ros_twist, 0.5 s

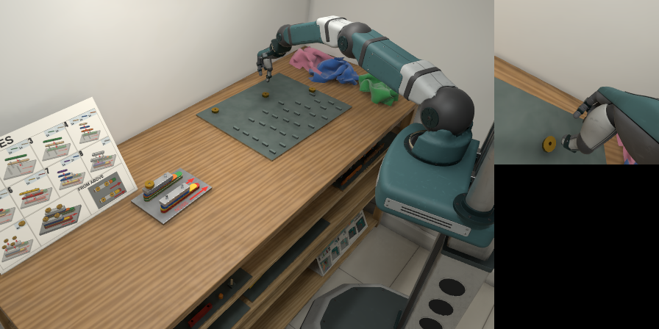R 731 -417 92, 0 0 -100, 84 -55 0, 23, tips 15 20 124, 16 74 125, 6 43 74. Base. Camera 61 982 924, 36 -68 -64, -87 -48 3

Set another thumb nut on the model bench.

twist: {linear: {x: -0.013, y: 0.008, z: -0.033}, angular: {x: 0.00, y: 0.00, z: 0.00}}
gripper: {position: 0.023}
thumb: {thumb_x: 0.000, thumb_y: 0.000, thumb_z: 0.000}
index: {index_x: 0.000, index_y: 0.000, index_z: 0.000}
middle: {middle_x: 0.000, middle_y: 0.000, middle_z: 0.000}
cmd_vel: {linear: {x: 0.000, y: 0.000}, angular: {z: 0.003}}
